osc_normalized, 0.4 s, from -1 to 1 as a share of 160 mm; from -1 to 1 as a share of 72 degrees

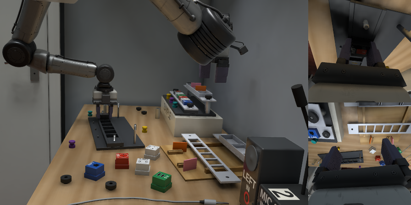R 518 0 247, 0 0 -100, 0 -100 0, 94. L 218 322 41, 0 0 -100, 100 -7 0, 37. Camera -14 -864 362, 35 91 -21, 94 -34 6

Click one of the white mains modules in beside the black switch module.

[0.000, 0.000, 0.000, 0.000, 0.000, 0.000, -1.00, -0.001, 0.000, 0.032, 0.000, 0.000, 0.000, -0.04]
